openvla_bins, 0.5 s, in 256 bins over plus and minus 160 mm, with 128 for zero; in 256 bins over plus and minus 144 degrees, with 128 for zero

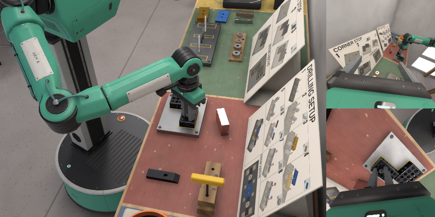R 83 20 1173, 8 73 68, -61 -51 61, 19. L 271 -544 1339, 15 88 -45, -99 13 -7, 110. Base. Camera 886, -7 -72 -69

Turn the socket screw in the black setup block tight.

128 128 128 126 105 107 43 128 128 128 128 128 128 255 128 128 128
